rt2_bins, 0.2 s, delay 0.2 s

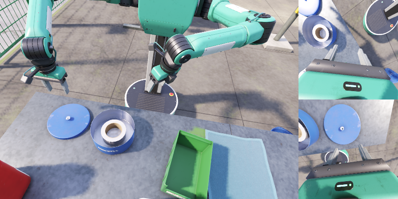R 695 -413 178, 1 0 -100, 0 -100 0, 67. L 644 10 251, -9 -25 -97, -74 67 -10, 67. Camera 1125 0 755, -62 -1 -78, -14 99 9

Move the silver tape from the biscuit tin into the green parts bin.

0 120 124 136 128 128 128 94 140 107 113 122 136 155 128
